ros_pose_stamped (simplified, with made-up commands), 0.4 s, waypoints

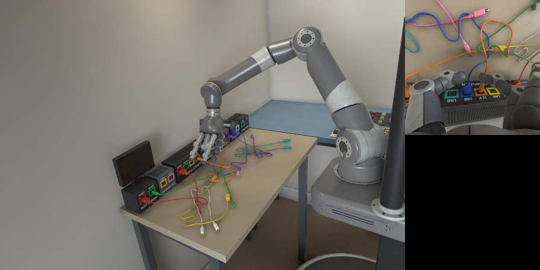R 608 90 64, -3 20 -98, -14 97 21, 25, tips 0 -25 157, 30 124 158, 0 23 160, -30 124 157. Base. Camera -143 940 653, 63 -67 -40, -76 -64 -13
pose: {position: {x: 0.6084, y: 0.0903, z: 0.0644}, orientation: {x: 0.071, y: -0.992, z: -0.103, w: 0.005}}
gripper: {position: 0.0250}
thumb: {thumb_x: 0.0000, thumb_y: -0.0254, thumb_z: 0.1575}
index: {index_x: 0.0303, index_y: 0.1240, index_z: 0.1575}
middle: {middle_x: 0.0000, middle_y: 0.0229, middle_z: 0.1598}
ring: {ring_x: -0.0303, ring_y: 0.1243, ring_z: 0.1573}
base: {forward: 0.0000, left: 0.0000, turn_left: 0.000}

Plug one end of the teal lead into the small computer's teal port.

pose: {position: {x: 0.5664, y: 0.0430, z: 0.0648}, orientation: {x: -0.065, y: -0.994, z: -0.092, w: -0.008}}
gripper: {position: 0.0228}
thumb: {thumb_x: 0.0000, thumb_y: -0.0239, thumb_z: 0.1576}
index: {index_x: 0.0303, index_y: 0.1241, index_z: 0.1574}
middle: {middle_x: 0.0000, middle_y: 0.0223, middle_z: 0.1598}
ring: {ring_x: -0.0303, ring_y: 0.1243, ring_z: 0.1574}
base: {forward: 0.0001, left: 0.0000, turn_left: 0.000}
